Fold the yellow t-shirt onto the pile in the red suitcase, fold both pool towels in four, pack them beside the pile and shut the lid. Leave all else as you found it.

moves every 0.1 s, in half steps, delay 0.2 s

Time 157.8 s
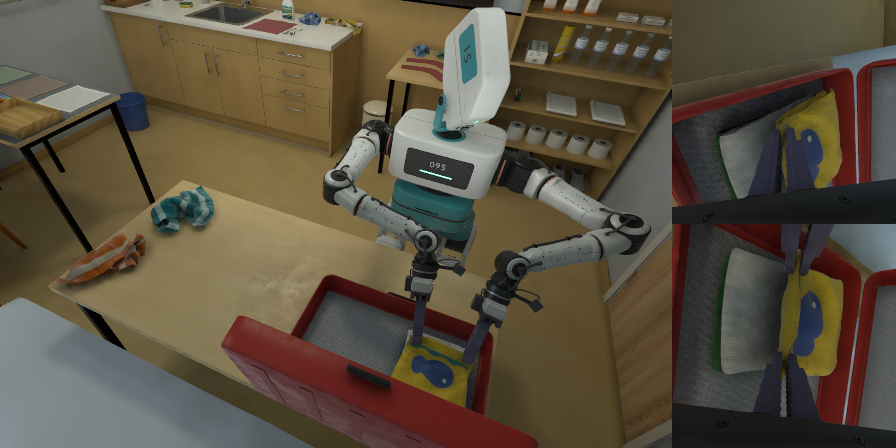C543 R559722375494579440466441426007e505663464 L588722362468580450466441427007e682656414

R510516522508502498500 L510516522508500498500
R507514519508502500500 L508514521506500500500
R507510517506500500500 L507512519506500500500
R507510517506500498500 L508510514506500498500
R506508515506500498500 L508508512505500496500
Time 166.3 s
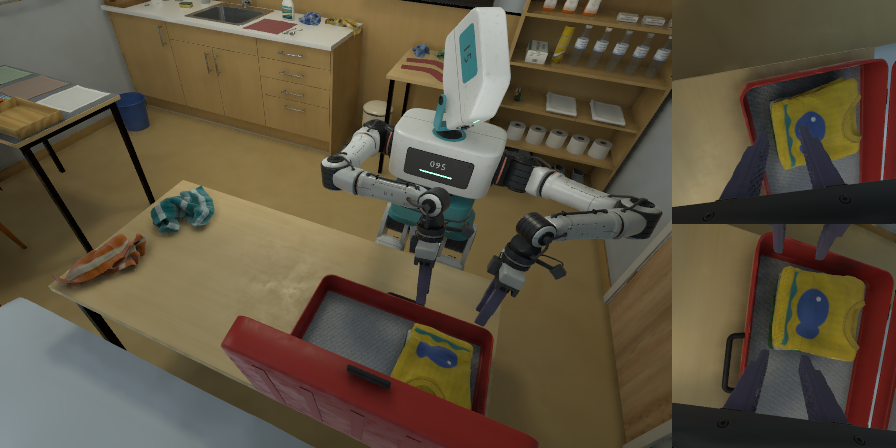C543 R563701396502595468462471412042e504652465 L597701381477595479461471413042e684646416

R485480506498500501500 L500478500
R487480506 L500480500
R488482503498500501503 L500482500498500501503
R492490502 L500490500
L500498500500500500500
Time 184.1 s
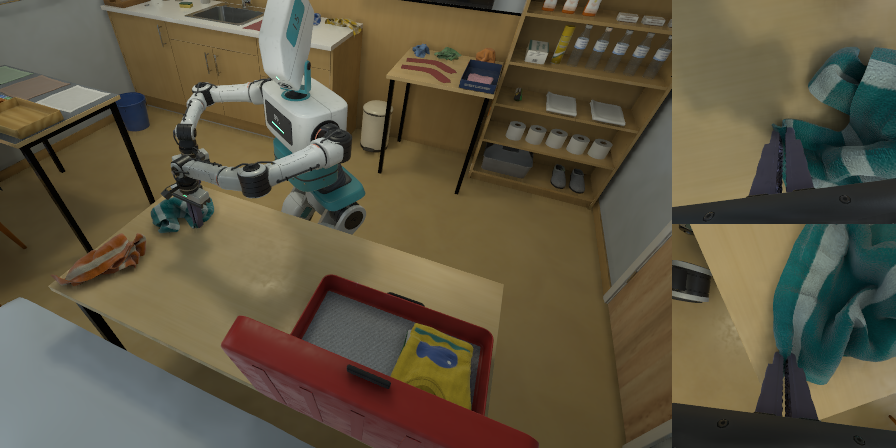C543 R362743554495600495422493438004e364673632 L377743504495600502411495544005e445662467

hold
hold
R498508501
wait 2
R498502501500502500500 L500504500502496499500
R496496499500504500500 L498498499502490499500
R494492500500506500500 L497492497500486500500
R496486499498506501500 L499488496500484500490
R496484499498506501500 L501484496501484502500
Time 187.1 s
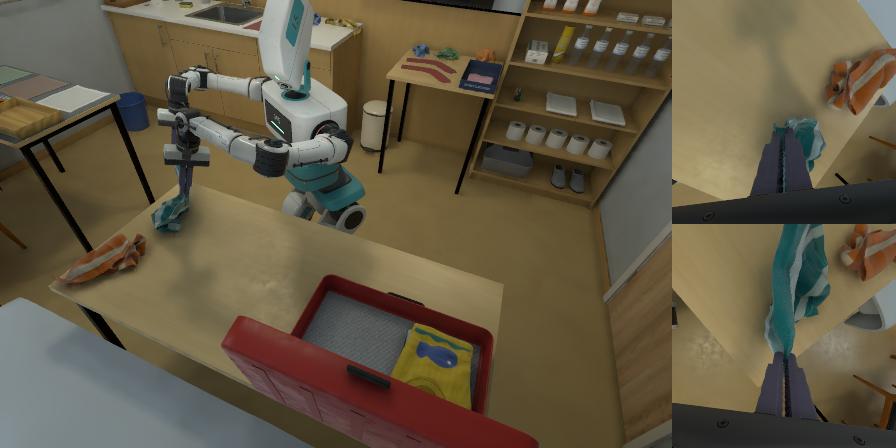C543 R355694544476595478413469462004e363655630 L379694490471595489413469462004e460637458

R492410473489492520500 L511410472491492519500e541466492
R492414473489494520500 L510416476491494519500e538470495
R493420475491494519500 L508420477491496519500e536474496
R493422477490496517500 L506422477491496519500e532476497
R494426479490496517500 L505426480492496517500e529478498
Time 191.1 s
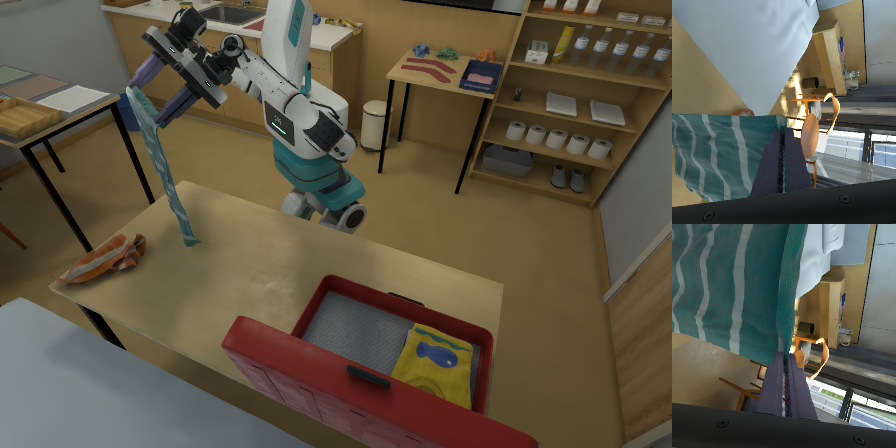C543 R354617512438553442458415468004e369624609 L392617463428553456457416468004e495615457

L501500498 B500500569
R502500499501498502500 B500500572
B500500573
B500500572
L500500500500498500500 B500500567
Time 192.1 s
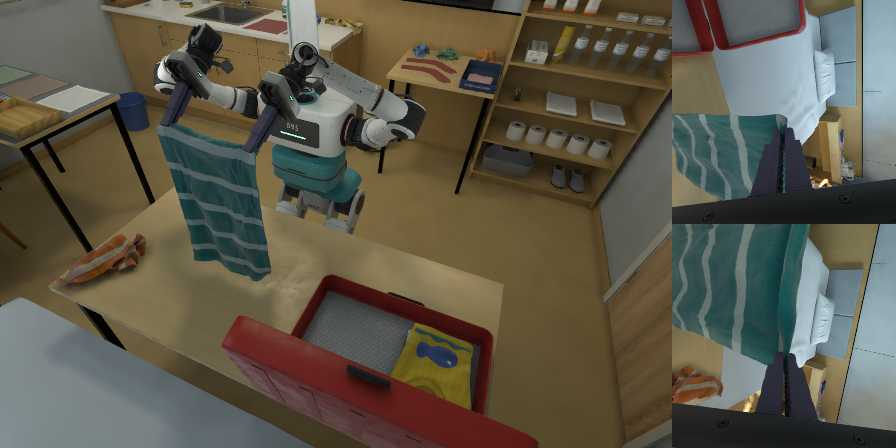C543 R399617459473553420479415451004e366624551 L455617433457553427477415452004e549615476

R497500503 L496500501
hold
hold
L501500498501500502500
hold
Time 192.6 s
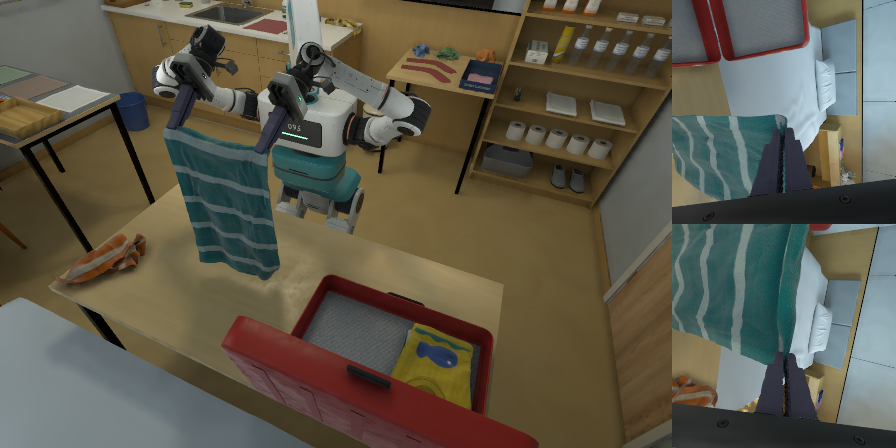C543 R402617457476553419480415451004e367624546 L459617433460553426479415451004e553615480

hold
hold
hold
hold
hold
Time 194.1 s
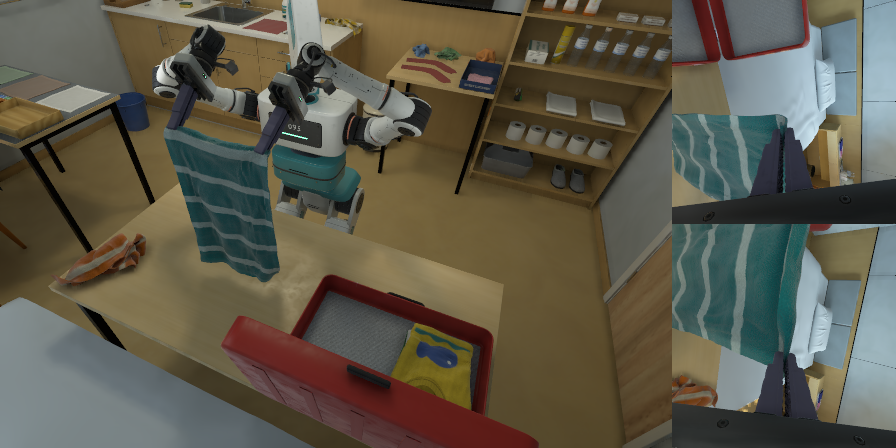C543 R402617457476553419480415451004e367624546 L459617432459553426480415451004e554615480

hold
hold
R495500491 L495500491
R491500482498500501500 L492500479498500501500
R487500475496500501500 L489500474496500501500
R486500473 L488500472
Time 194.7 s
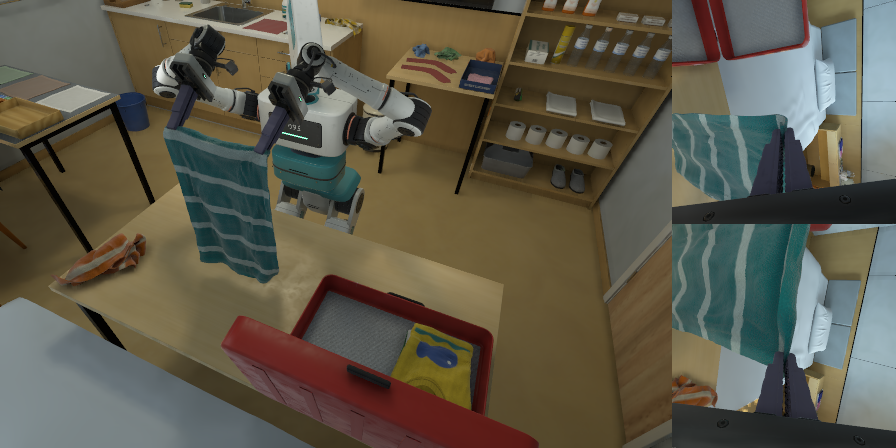C543 R402617456476553419480415451004e367624546 L459617432459553426480415451004e553616479

R486500471497500503500 L487500468497500503500
R484500465495500504500 L485500463495500504500
R478500460494502502500 L484500457494500502500
R477500455494502502500 L479502454494500502500
R473502449494500502500 L477500448493500504500
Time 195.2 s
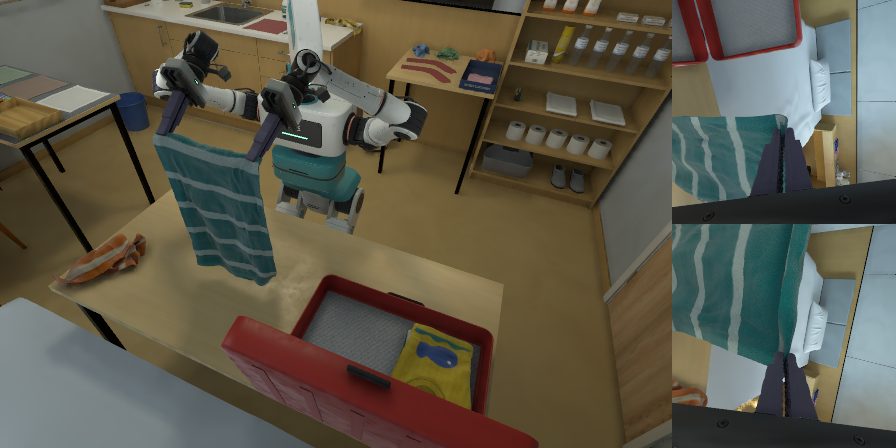C543 R398617448475550417482413454004e367626543 L455617423458550424481414453004e550617477

R473502447493500504500 L478502444493500504500e483508490
R472502444491502505500 L475502441493500504500e479508491
R471502442490502503500 L474502439491500505500e476512488
R470504440492502502500 L474504437491500505500e473514487
R470506440493502504500 L476506436490500503500
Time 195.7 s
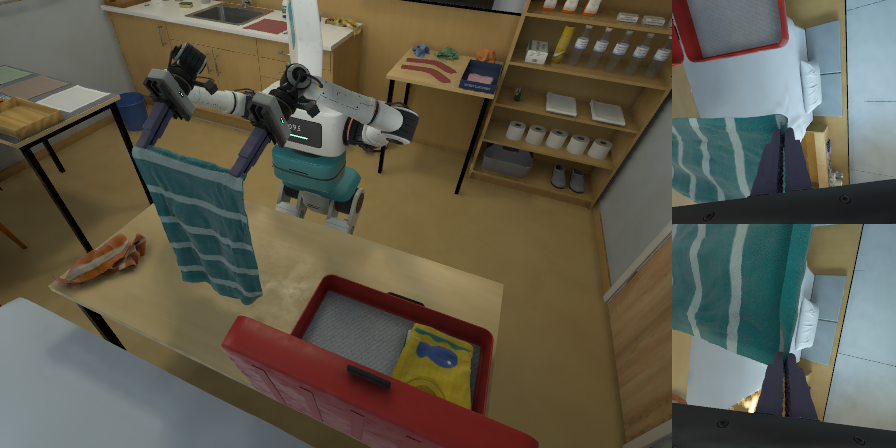C543 R392618435473546415483411458004e369629539 L449618410457546422482411458004e544620474

R473506441491500505500 L477506440490500503500
R473508443490500503500 L477508442493500504500
R473510447492500502500 L478510446493500504500
R476512453493500504500 L481510449493500504500
R480512458e511504488 L483512455
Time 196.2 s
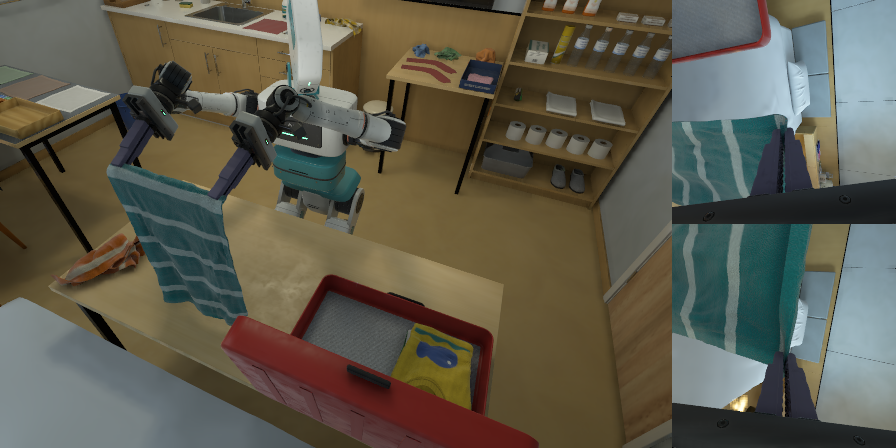C543 R384619419471539412485408464004e372633533 L442620394456539419484408464004e536624471

R481512462494502502500e511504488 L487512460494498502500
R482508468494502502500 L488510466494498502500
R486510471496500501500 L489510470495500504500
R487510477496500501500 L493508475
R488508480 L494506479496498501500
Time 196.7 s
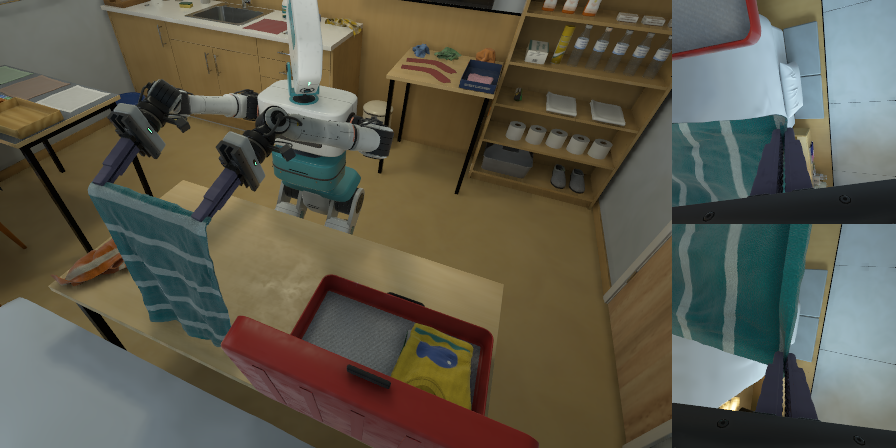C543 R379623407471534411486406469004e376635529 L437623381455534418486406469004e529628469

R489506484496502501500 L495506481496498501500
R490504488 L496506485
R493502491498500501500 L499502490
hold
hold
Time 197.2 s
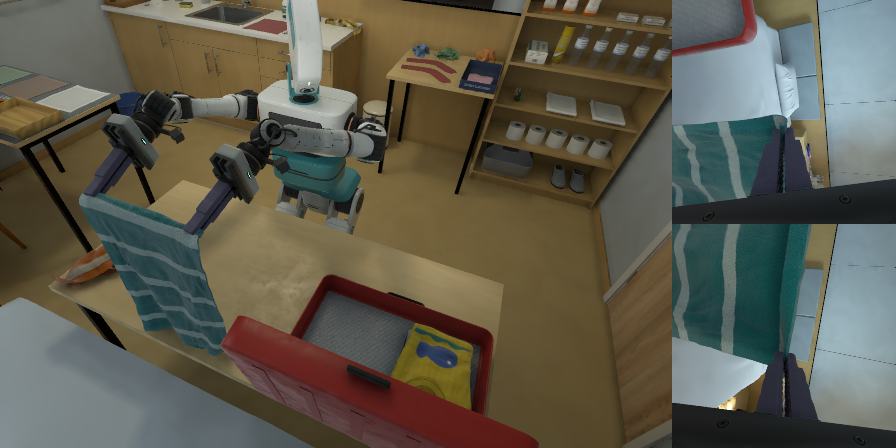C543 R376625401470531410487405471004e378637526 L434625375454531417487405471004e525631468

hold
hold
R499502504 L505504503
R500506508 L505508505
R501508510502502499500 L508508506
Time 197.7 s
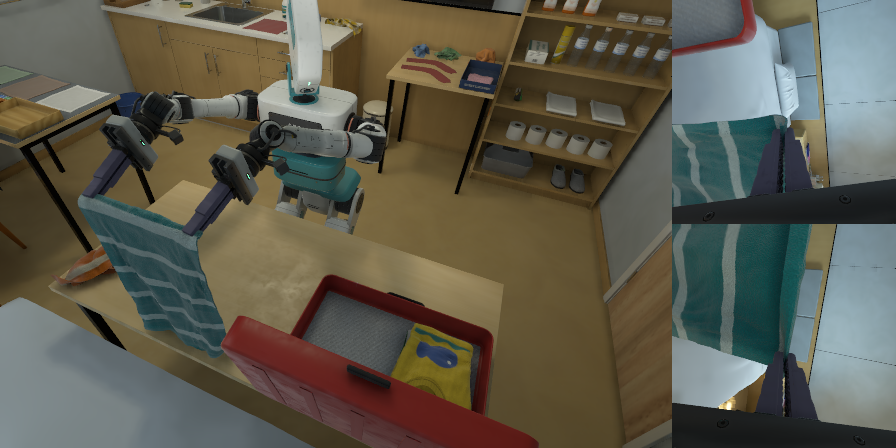C543 R376626400471531410488405472004e378638526 L434626374454531417487405472004e525631468

R501508510 L508508508502500499500
R503508512 L508510508e513494501
R502510514 L507510510502498499500
R502512516502502499500 L508510512
R503512518 L511510516
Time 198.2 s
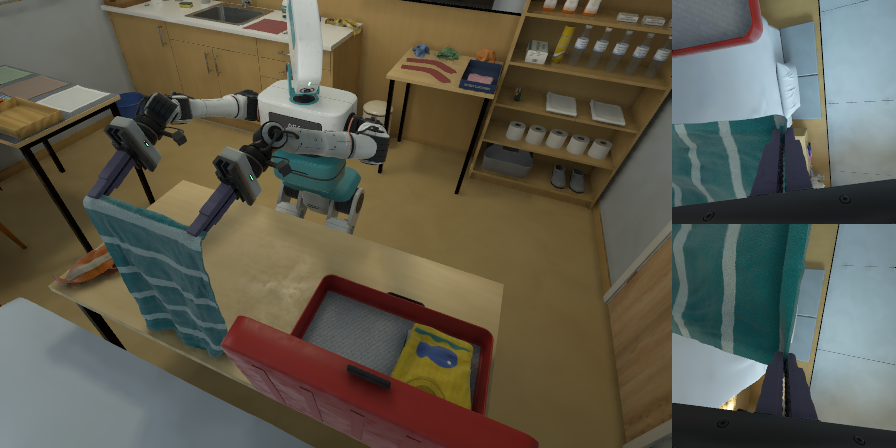C543 R377628402470532410487405471004e376639527 L435628376454532417487405471004e528631467

R505512519502500499500 L513512517502500499500
R506514521504500499500 L514512519504500499500
R508514527505502496500 L515512523506498498500
R511514530507502496500 L516514529507498496500
R513516538512500497500 L519514536509500495500
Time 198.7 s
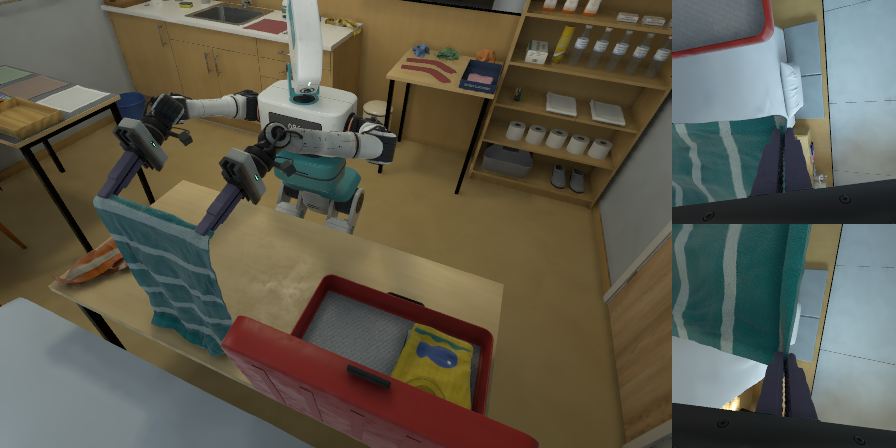C543 R378631406471534411487406469004e372640530 L437632381454534418487406469004e533631467

R515516546511500495500 L522516542511500495500
R519516553511502495500 L526518549513498494500
R522520556513502494500 L528518556513498494500e529486508
R524520562515502494500e485488521 L530518562515498494500e532484512
R525522568515500494500e486486523 L531522566515498494500e532488510
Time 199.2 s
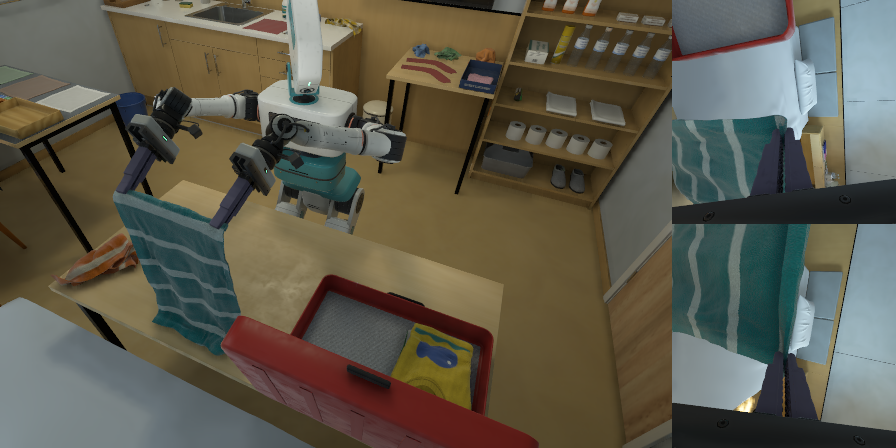C543 R383636417472542414483409461004e368640534 L441636391456542421483409461004e539630468

R528526571517500493500 L534526567517500493500e529492508
R529530573519502493500 L534530569518500491500e527492509
R531534574521502492500 L535532573520498490500e526490509
R533536578523502492500 L537536579520498490500e524492510
R534538582523502492500 L537540581520498490500e526494509
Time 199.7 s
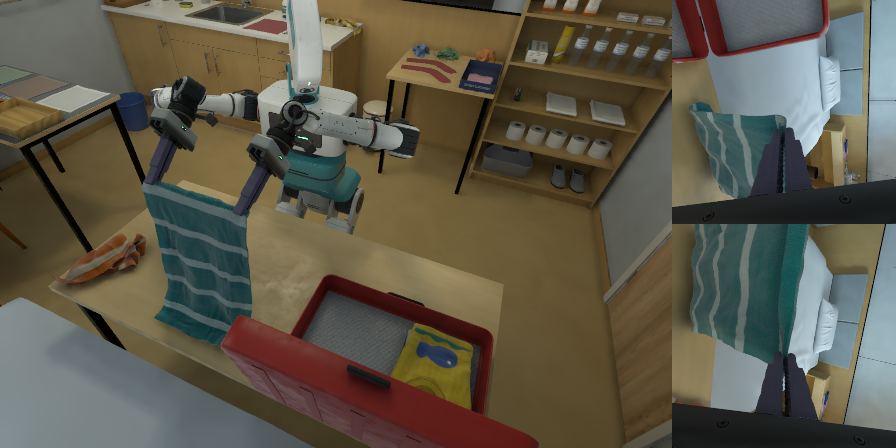C543 R391642434475554420478416450004e364638540 L449642409459555427478417450004e548628470

R535542586523502493500 L538542583522498490500
R535542588523502493500 L539542585522498490500
R535544586523502492500 L539542587521498488500
R537544585524502491500 L540544584523498487500
R537544585526502490500e497488513 L539544585523498487500e515494510
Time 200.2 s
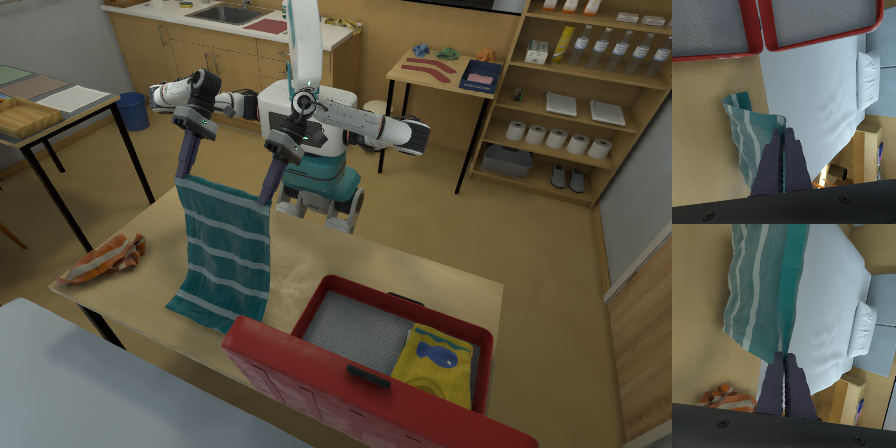C543 R400653456478570432472429436004e361638543 L458653430464570438472429435004e555627472

R537544585526500490500e496476522 L539544585525500487500e513494509
R535544586526500490500e496470528 L539544585525500487500e512498505
R534544582526502490500e497478519 L537544581525498487500
R533542578526502490500e498494507 L536542577523498487500
R530536570526500490500e501494504 L532536570524500489500
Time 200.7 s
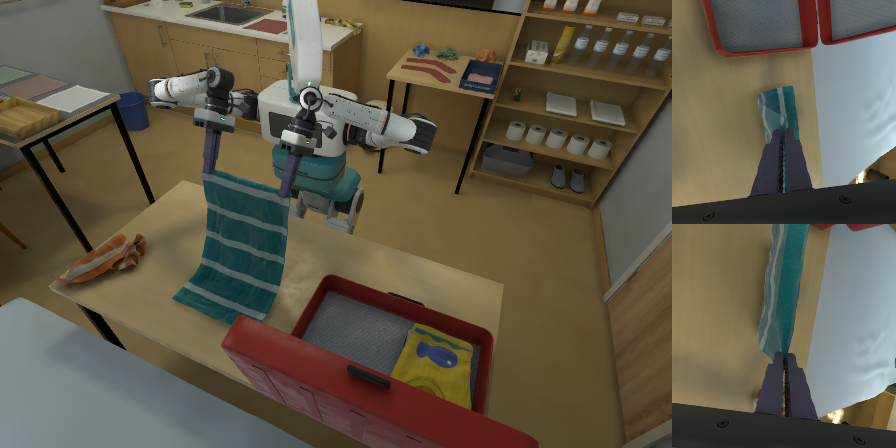C543 R410665478484584449466447423004e360634548 L468665453473585454466447422004e559626474

R527532565524500491500e499486513 L529532565522500490500
R525528559521500492500e499486513 L527528557520500488500
R521524552517500495500 L522522550516500491500
R517522547515500496500 L521520544514500492500
R518520541515500496500 L520520540514500492500
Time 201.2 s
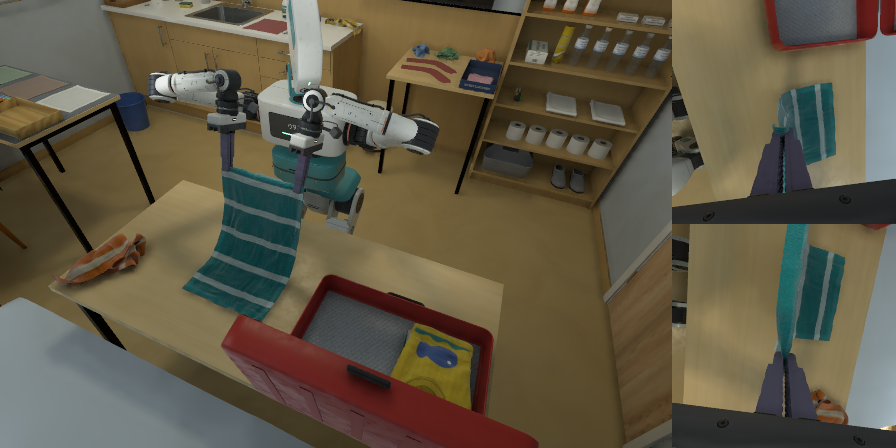C543 R418674496492594467462467414004e359631551 L476674471482594471463467414004e560627475

R514516535515502496500 L517518537512500492500
R514514534513500496500 L515514531511500495500
R513512530511500495500 L512512528511500495500
R511510526509500495500 L511510526511500495500
R508510523510500497500 L510508522509500495500
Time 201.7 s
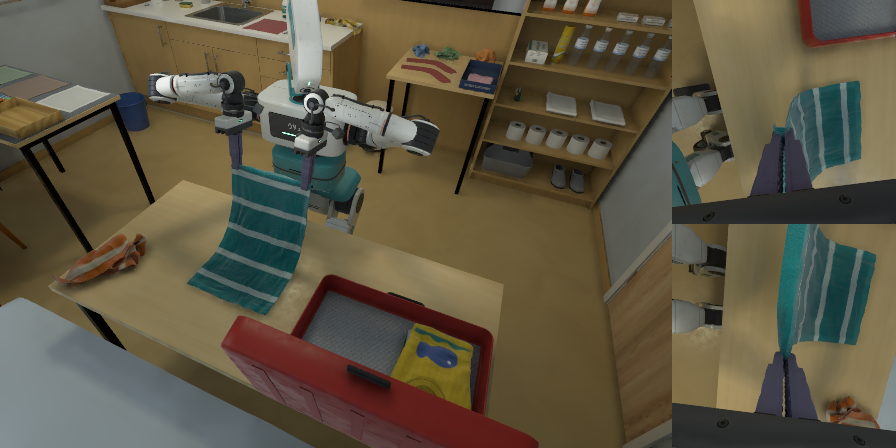C543 R423679507495598480460480410004e359632550 L481679481487598483461479410004e561628474

R508508521510500497500 L510508520507498496500
R507508519508500498500 L509508518507498496500
R507506517508500498500 L507506517507500496500
R506506515508500498500 L506506515507500496500
R506506513506500498500 L508506514505500496500
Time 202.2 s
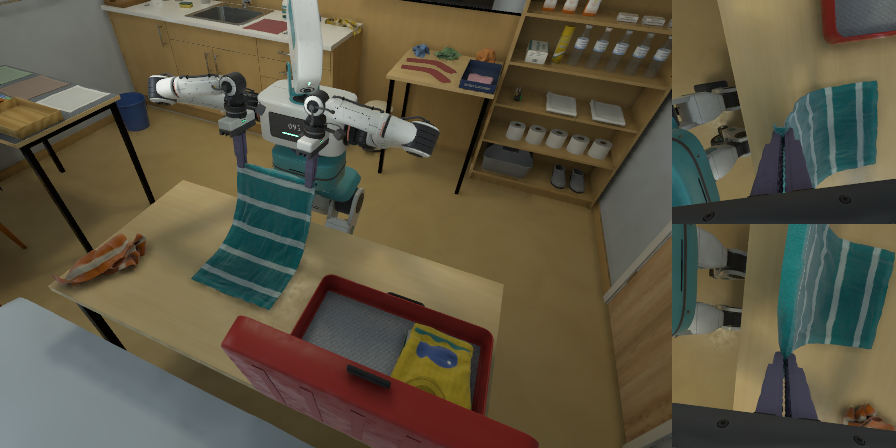C543 R425681513499599487460488409004e359633550 L484681488491599490461488409004e560629474

R503504510504500499500 L505504509503500497500
R501500504
hold
hold
hold
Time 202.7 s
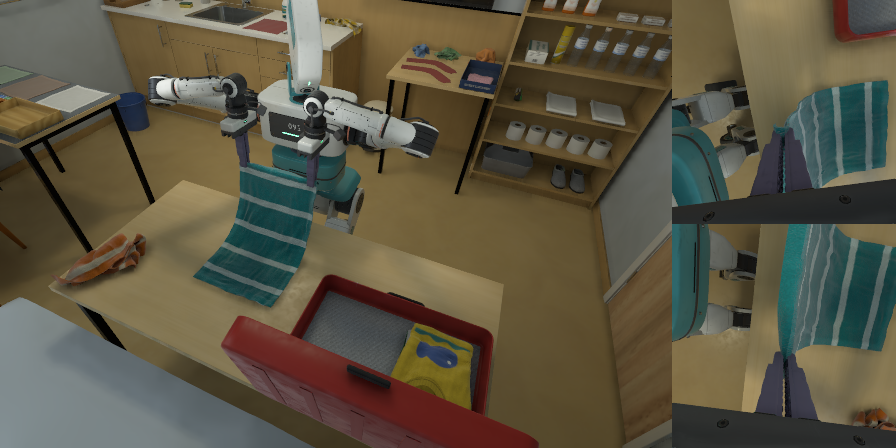C543 R427683516500600492460492409004e359634549 L485682490494600494461492408004e560629473

hold
R497502497 L498502494
R495504491502500499500 L497504490502500499500e500500500
R495506489 L497506488e498500501
R495506489502500499500 L496504487502500499500
R492506488502500499500 L496506487
R492508486504500499500 L496508485503502497500
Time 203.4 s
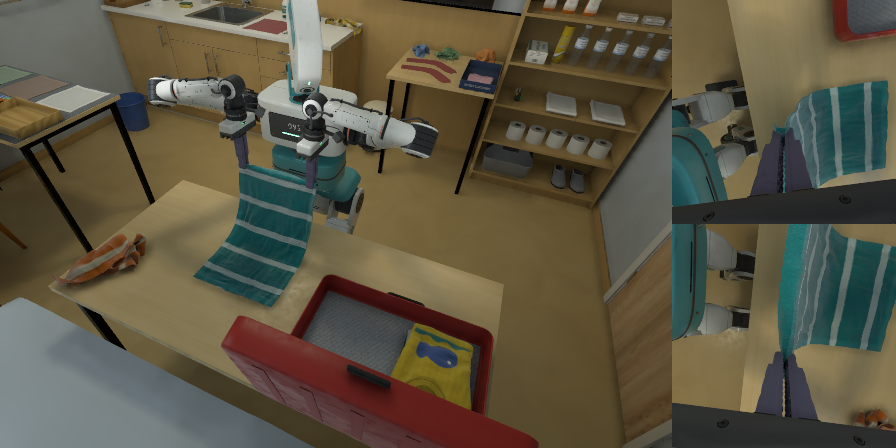C543 R426683514501600492460493409004e359635549 L484683489494600495461493408004e560629473

R491510484e499504498 L493510483
R491510482504500501500e501500498 L493510481
R490510480e500508494 L492512479502500499500
R490514478504500499500e496514495 L491514476504500499500
R487516475 L490516472505500496500
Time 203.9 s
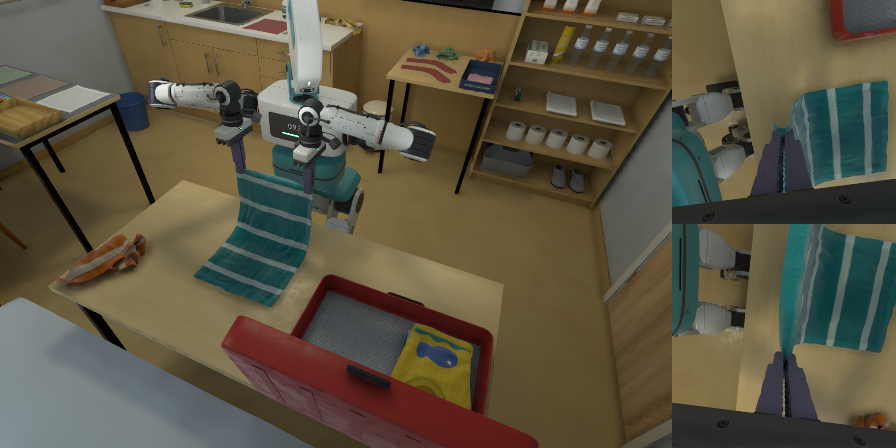C543 R424686510502600495460496409004e359636548 L482686485495600497460496409004e558631472

R486518471504500499500 L489518470
R484522467504500499500 L488520466504500499500
R481524464506500498500 L487524462506500498500
R480526460506500498500 L484528457505500496500
R479532456506500498500 L483532455505500496500
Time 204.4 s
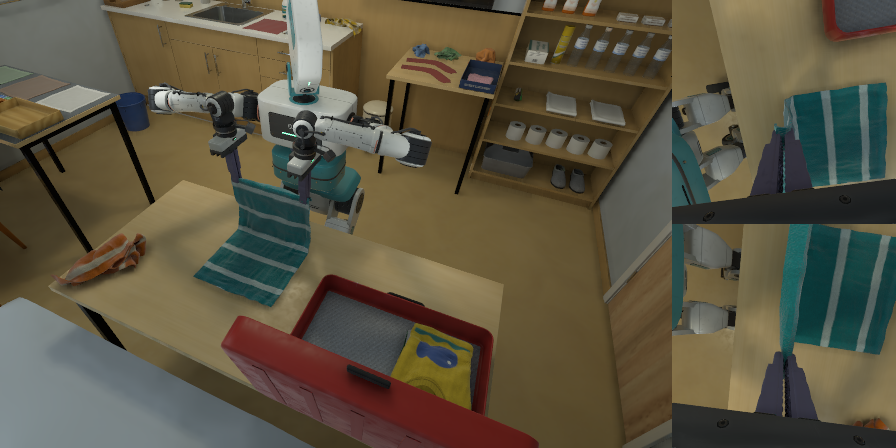C543 R421690502503600499460500408004e359640545 L479690477496600502460500408004e556635469

R476536451508500498500 L481536449505500496500e474514489
R475538447508500498500 L478538446505500496500e470514488
R474542445506500498500 L478542444507500496500e465520487
R474546445506500498500 L480544443507500496500
R472548446506500498500 L479546441505500496500
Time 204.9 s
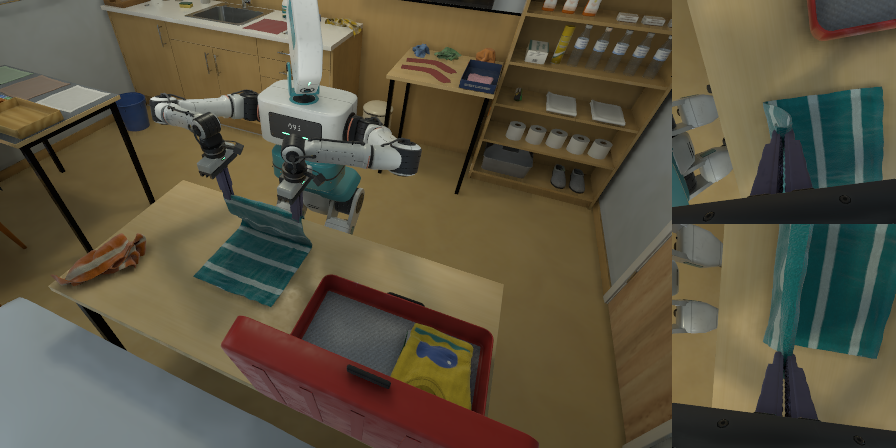C543 R415699490506600505460507409004e361646540 L474699464499600508460507409004e549640466

R472548446506500498500 L477548442503500497500
R473550443e523518471 L478552444
R474552445502500501500e525514472 L480554443501500498500
R475554447 L480552443
R475554449502502499500 L478552446502498499500
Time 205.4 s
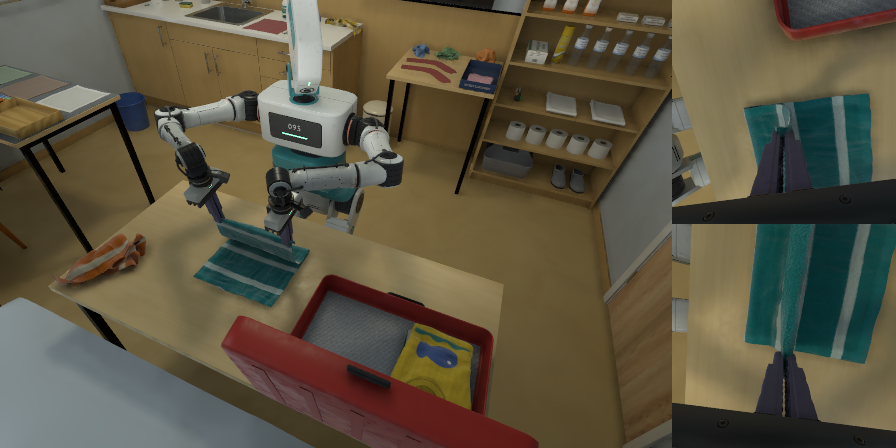C543 R409710476509599511461514409004e366653532 L468710451502599514460513409004e538647462

R476550453 L482550451e453520497
R477546457 L483548455499500498500e454520500
R479540462501500502500 L485540461
R482536466 L488536464
R483532469499500502500 L490532465
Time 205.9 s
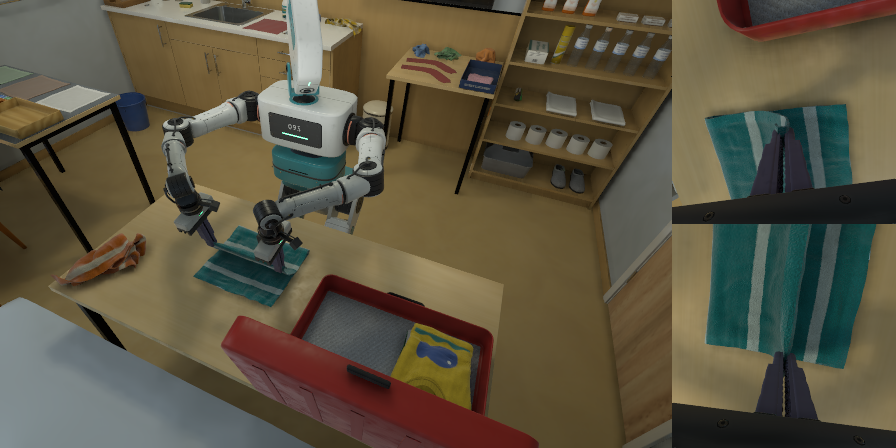C543 R403725462510599513460516410004e374659524 L462726436503599516460516410004e525655462

R484530471 L489530470
R485526475 L490526474
R488524479 L493522477
R490520480499500502500 L496520478
R489518484 L495518481498500501500
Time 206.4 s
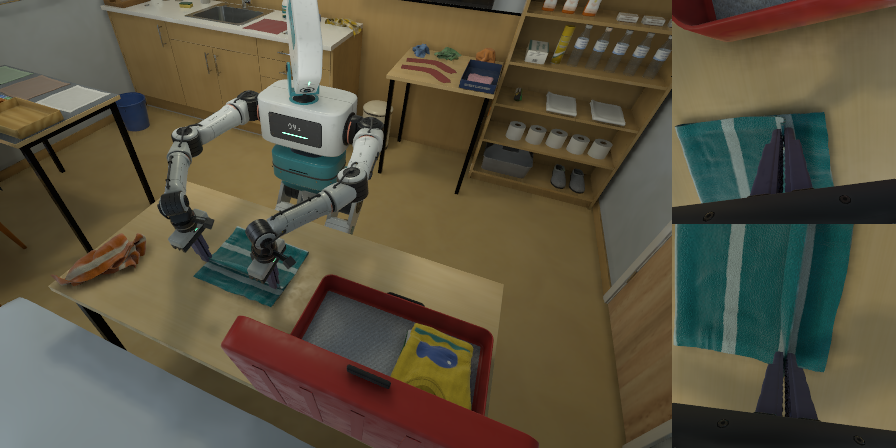C543 R399734453510599513460516410004e382664519 L458734428503599516460516410004e515661463

R490516486 L496516485
R490514486 L498514484498500499500
R490514488 L498512486498500499500
R493512490499500502500 L499512488
R494508493 L500508492
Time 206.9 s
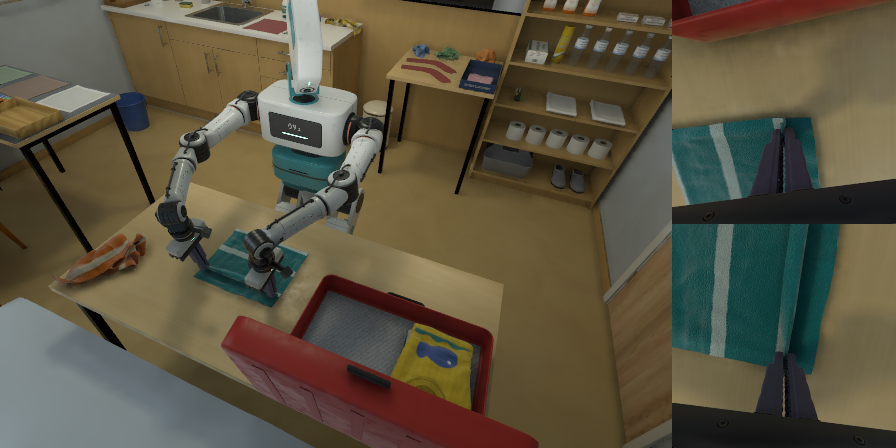C543 R397739449509599512460515409004e388666516 L456739423502599515460515410004e508664465

hold
hold
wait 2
L501498498
R496498499500500500510 L503498495498500499510
R496498499500500500505 L503496495498500499505
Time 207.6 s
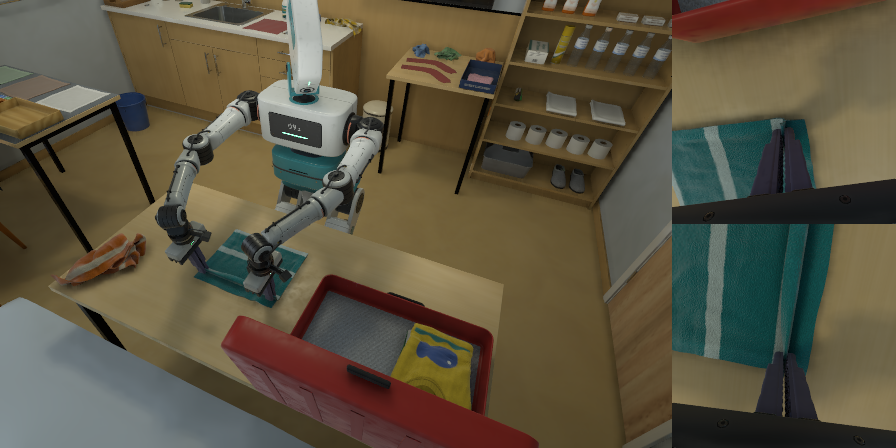C543 R397741448508599512460514409004e391667515 L455741422502599515460515410004e506666466

R496496499498502501509 L503496495498498501509
R497496497 L501496496
R499498496498500501507 L499498496498500501517
R501498496 L499498496
R498498494 L500498494498500499514
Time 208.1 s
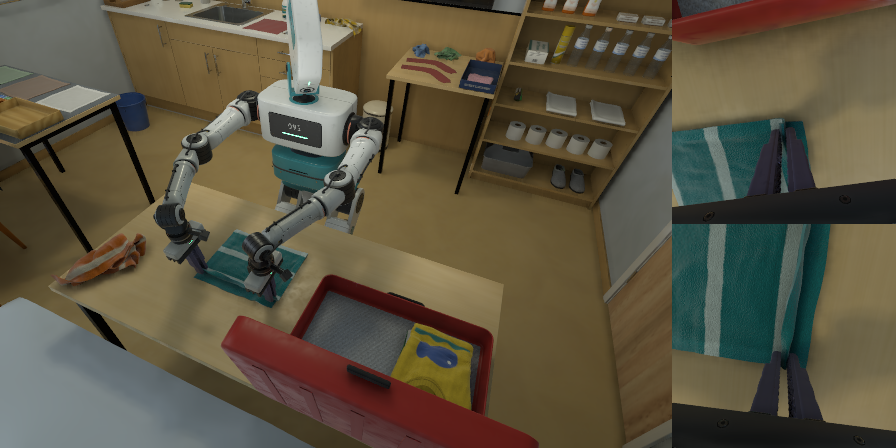C543 R396740447509599511460513409010e390667515 L456740421502599513460513409008e507665466

R498498492496500501500 L498498492496500501500
R497498490494500502503 L495498491494500502500
R494498487493500504500 L494498487494500502500
R494498485493500504500 L492498486493500504503
R491500482492500502500 L491498484493500504500
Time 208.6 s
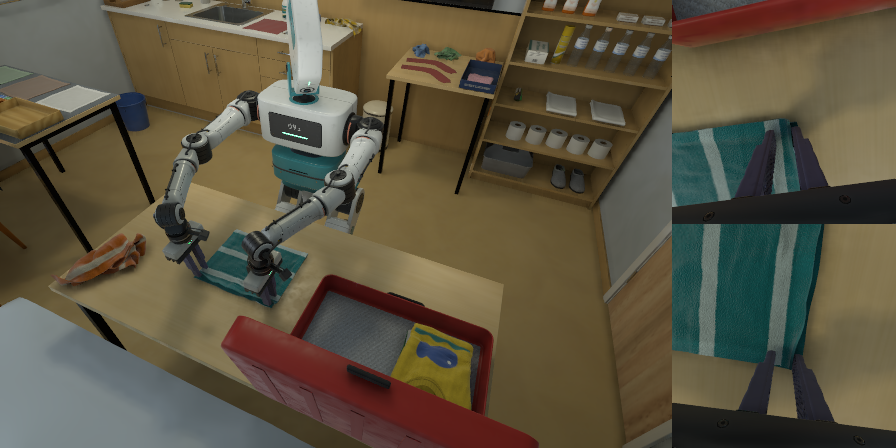C543 R395739445507599507460510409024e389667515 L455739419502600510460509409023e507665465

R490498480492500502500 L492498479493500504500
R489496476491500505500 L489498476491500505500
R488494472489500505503 L489496474489500505500
R491492476489500505500 L489492474489500505500
R493490481491500505506 L492488479490500503505
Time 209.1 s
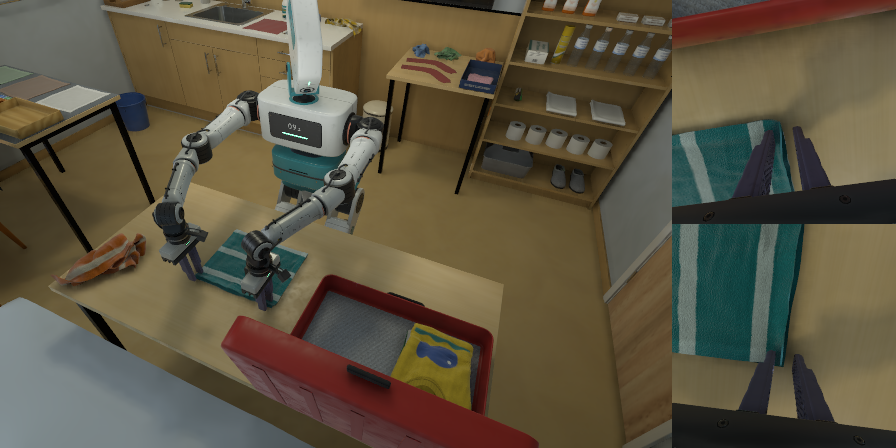C543 R393739439504600500460501408024e390666515 L453739414498600502460501408026e507664466

R494486487492500502500 L494484487492500502500
R496480495496500501504 L498480494494500502508
R498472499496500501500 L499472498
R498468499 L501468498499500502503e510476497
R498468501498500501500 L502468499
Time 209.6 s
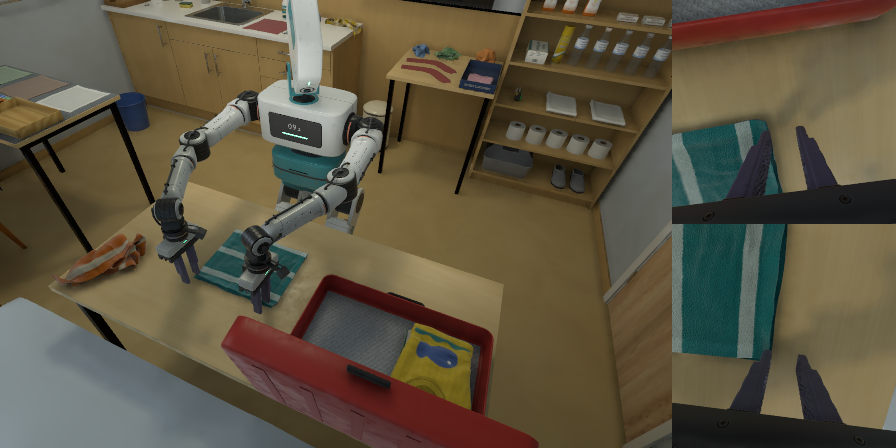C543 R391735436501600493460494409034e388665516 L451735410495600495460493409034e508662465

R498468501498500501504e496476501 L502468499498500501500
R498470501 L500470500
R498472501 L502472499500500500503
R500476500500500500500 L501474498
R500478500 L501478498498500501500
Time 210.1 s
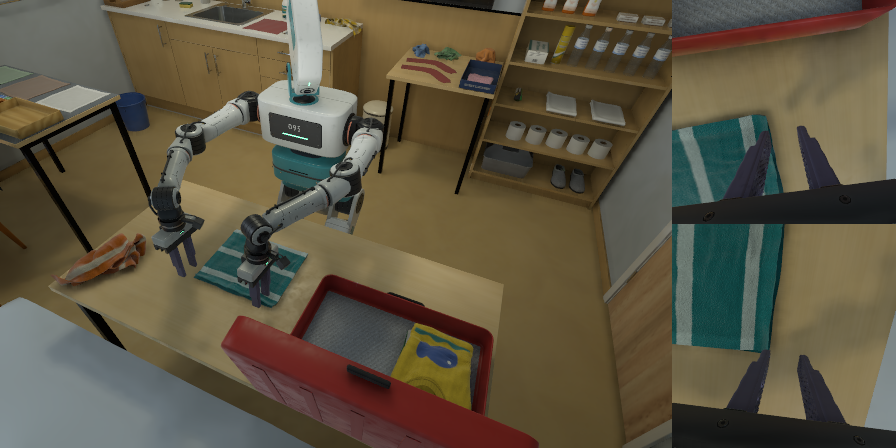C543 R391726436500600491460492409038e385659517 L451726409494600494460492409040e511657464

R500486500 L501488502
R500496500500500500503 L500496500
R500500500
hold
hold
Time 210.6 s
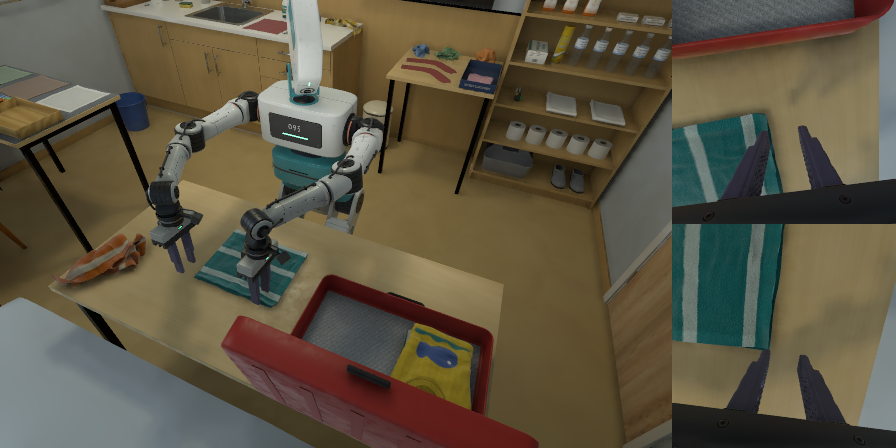C543 R390722436500600491460492409038e385657517 L452722409494600493460491409040e512655464

hold
hold
R505500509500504500500 L499500502500504500500
R509500518500508500500 L495498504500508500500
R509498524500510500500 L495498504499510498500
R511498526500512500500 L493498506499510498503
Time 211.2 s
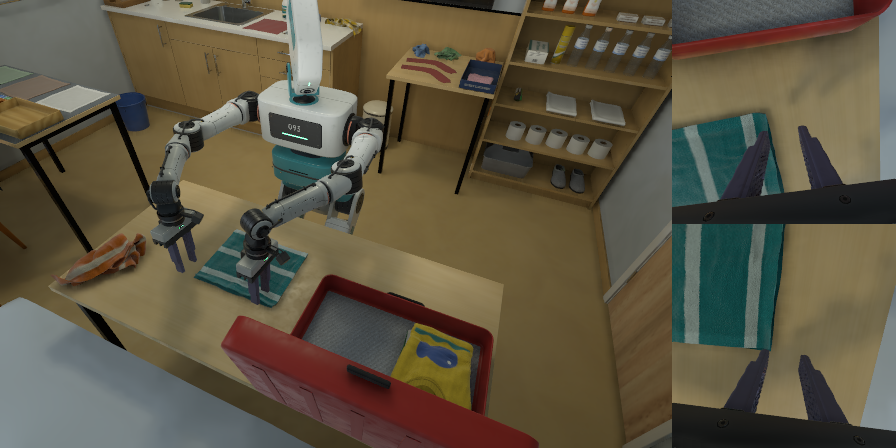C543 R391722437500600491459492409041e384657518 L451722409494600493459491409040e511655464

R511498526500512500500 L493500506500510500500
R512500528502512499503 L493498506500512500500
R514500529501514498500 L493498506499514498500
R517498531501514498500 L491498507499514498500
R518498534502516499500 L490498507499516498500
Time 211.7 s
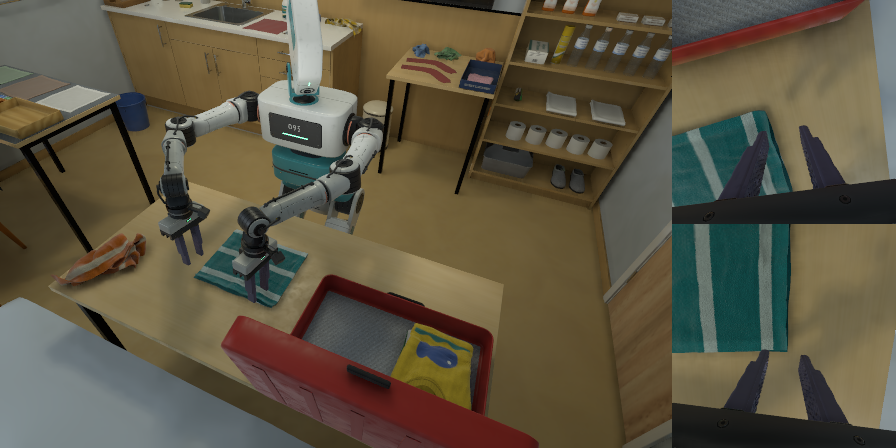C543 R394722444499600491449491414041e376656523 L450722411494600493450491414043e510655465

R519498536502518499500e480488518 L490500507501518498503
R521500538499518498500 L490500509501520498500
R522500542499520498503 L489500512499520498500
R525500543502522499500 L486500510499522498500
R527498542502524499500 L486498510499524498503
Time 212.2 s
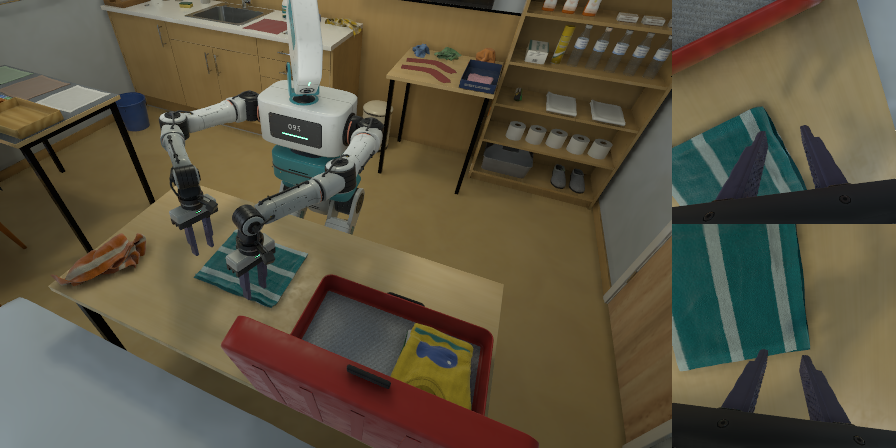C543 R400722454498600491435492425047e370655528 L447721413495600495435493425046e507655466

R528500542501526498500 L487500512499524498500
R530500541501526498503 L485500513499526496500
R530500539501528498500 L483500513499528496500
R530500539501530498500 L483500513499530496503
R529500536501530498500e499490502 L483500515499530498500e485494504
